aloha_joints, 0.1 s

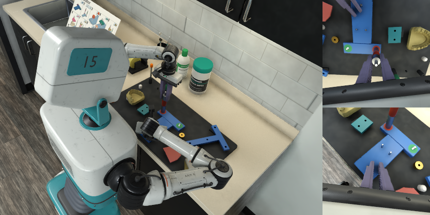R joints 77 23 -89 131 -133 81 67, 369 41 40, 42 37 -83, 66 -75 0, 14. L joints 94 27 -80 84 -87 102 -108, 507 127 130, 0 0 -100, -25 97 0, 22. Torso joints 376. Base. Camera -187 -547 1073, 49 49 -73, 76 -64 9
[1.645, 0.475, -1.402, 1.472, -1.525, 1.777, -1.886, 0.17, 1.344, 0.403, -1.555, 2.294, -2.317, 1.417, 1.174, 0.11, 0.376, 0.000, 0.000, 0.000]

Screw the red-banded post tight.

[1.633, 0.475, -1.391, 1.461, -1.528, 1.782, -2.381, 0.00, 1.336, 0.399, -1.567, 2.279, -2.319, 1.411, 1.169, 0.11, 0.375, 0.000, 0.000, 0.000]
